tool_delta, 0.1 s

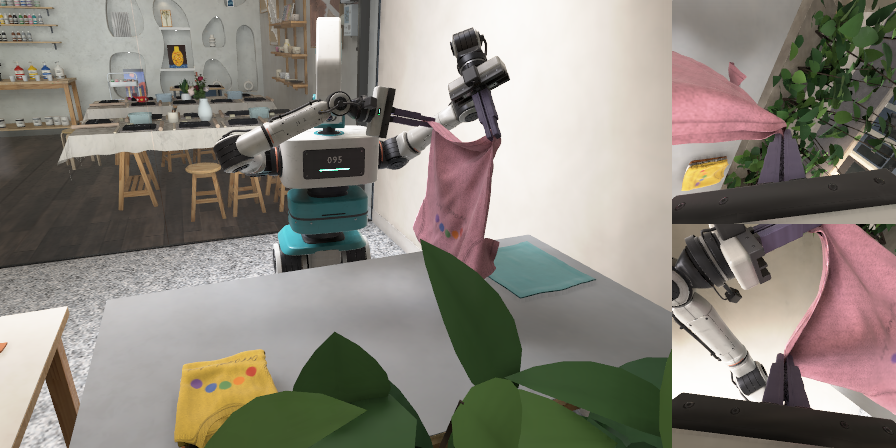R 256 207 1222, 97 20 15, -17 96 -20, 3. L 350 190 986, 13 71 -69, 74 -54 -41, 3. Base. Camera 1478, 0 38 92, 100 0 0

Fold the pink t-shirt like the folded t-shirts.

R499498500500500500499 L500500500500500500499 B500500500
